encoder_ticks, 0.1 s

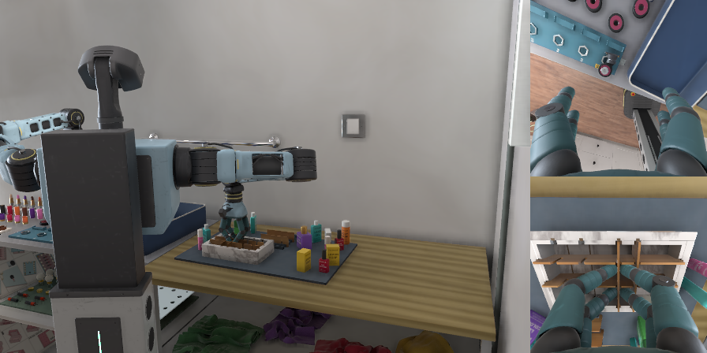R joints 80 76 -96 125 79 -78 -16, 374 -284 61, -1 0 -100, 41 91 0, 2, tips 19 -9 130, 19 9 130, -19 9 130, -19 -10 131. L joints 110 53 -99 89 -78 98 -54, 508 286 254, 0 0 -100, 0 -100 0, 112, tips 19 66 131, 19 -66 131, -19 -66 131, -19 66 131. Torso joints 661. Base. Camera -1180 -402 599, 98 1 -20, 0 -100 -2
2953,2910,957,3466,2948,1156,1868,2,19,-9,130,19,9,130,-19,9,130,-19,-10,131,3301,2655,924,3064,1159,3159,1431,112,19,66,131,19,-66,131,-19,-66,131,-19,66,131,661,0,0,2048

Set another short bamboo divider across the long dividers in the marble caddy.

2964,2916,967,3474,2962,1139,1864,2,19,-8,130,19,9,130,-19,8,130,-19,-10,130,3301,2655,924,3064,1159,3159,1432,112,19,66,131,19,-66,131,-19,-66,131,-19,66,131,661,0,0,2048
